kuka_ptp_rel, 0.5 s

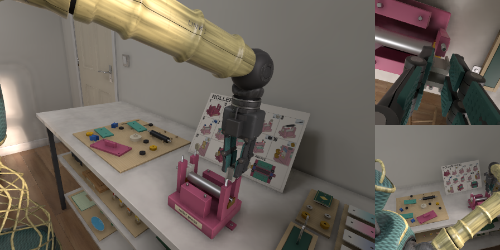R joints 120 42 40 70 -58 -72 -18, 893 -486 184, 1 0 -100, 51 -86 1, 20. Torso joints 618. Base. Camera 634 -856 442, 30 89 -35, 95 -29 7

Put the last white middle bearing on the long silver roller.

PTP_REL {A1 -0.50, A2 -0.01, A3 -0.27, A4 0.11, A5 0.00, A6 0.77, A7 0.00}
GRIP(7.7)
